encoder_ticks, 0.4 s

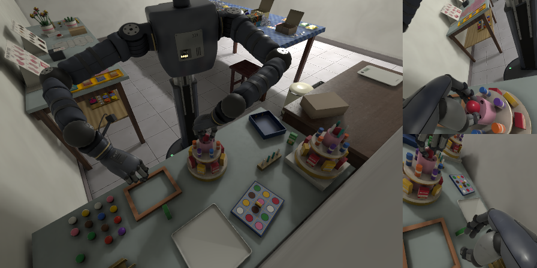R joints 67 70 -72 91 105 -56 -40, 540 -350 195, 0 0 -100, 61 79 0, 24, tips 15 27 125, 24 67 125, 6 66 125, -10 40 66, -22 39 59. L joints 80 9 -87 73 116 -80 -79, 463 -67 196, 0 0 -100, 74 67 0, 21, tips 15 -28 125, 24 -63 126, 6 -65 125, -10 -40 66, -21 -39 59. Torso joints 759. Base. Camera 936 -235 740, -66 21 -73, 35 94 -5
2805,2846,1230,3085,3243,1412,1590,24,15,27,125,24,67,125,6,66,125,-10,40,66,-22,39,59,2957,2155,1060,2876,3371,1142,1151,21,15,-28,125,24,-63,126,6,-65,125,-10,-40,66,-21,-39,59,759,0,0,2048

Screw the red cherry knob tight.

2805,2846,1230,3084,3244,1412,1590,24,15,27,124,23,67,125,6,66,125,-10,40,66,-22,40,59,2955,2152,1060,2870,3369,1143,1150,4,18,-54,116,22,-49,122,6,-54,121,-10,-40,61,-20,-40,55,759,0,0,2048
